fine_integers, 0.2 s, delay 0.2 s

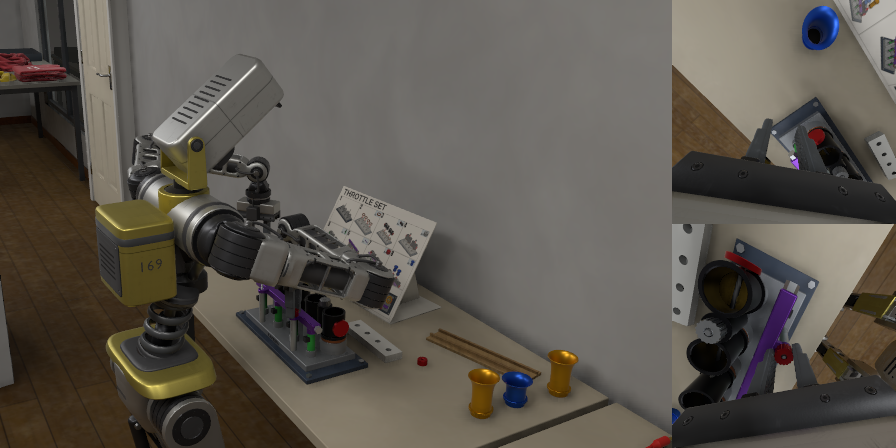R 313 23 136, 0 0 -100, -82 -57 0, 24. L 401 362 185, 0 0 -100, 60 -80 0, 32. Base. Camera -533 -1413 931, 53 79 -33, 83 -55 2
31320,2349,13592,27776,-14619,-49,2366,40069,36166,18461,29786,9947,60,3236,0,0,0

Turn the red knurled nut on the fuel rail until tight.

31316,2344,13597,29631,-10205,14,3866,40069,36172,18449,29787,9946,57,3236,8,11,4
